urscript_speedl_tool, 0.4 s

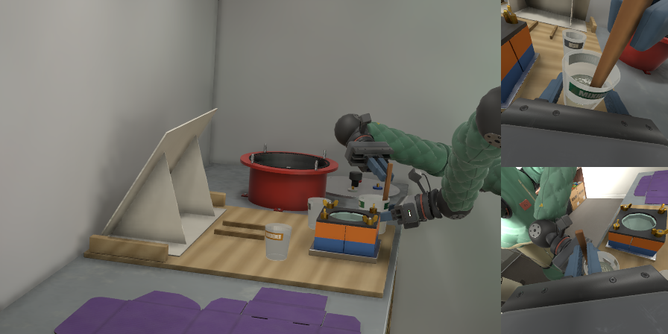R 360 422 1999, 34 38 -86, -93 -1 -37, 11. L 332 524 1992, -90 32 31, 33 1 94, 68. Base. Camera 576, 1 21 98, 100 -7 0

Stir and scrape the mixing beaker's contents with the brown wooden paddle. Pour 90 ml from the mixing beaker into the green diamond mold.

speedl(in_tool([-0.036, 0.114, -0.080, 0.00, 0.00, 0.01]), a=5) # right
rq_move(255) # right
speedl(in_tool([-0.003, -0.002, 0.007, 0.00, 0.00, 0.00]), a=5) # left
rq_move(107) # left
set_base([0.000, 0.000, -0.005])
